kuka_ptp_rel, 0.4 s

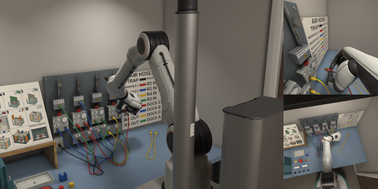R joints 11 32 95 124 -44 -23, 768 -258 185, 54 -6 -84, -9 -100 1, 0, tips 25 52 154, 26 78 156, 9 64 89, -15 61 79, -31 60 72. Torso joints 579. Base. Camera -507 652 689, 75 -61 -25, -63 -77 -1

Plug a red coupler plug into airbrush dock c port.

PTP_REL {A1 -7.32, A2 -2.49, A3 -3.48, A4 9.91, A5 -8.62, A6 -2.66}
SET_thumb({thumb_x -0.4, thumb_y 1.0, thumb_z 0.0})
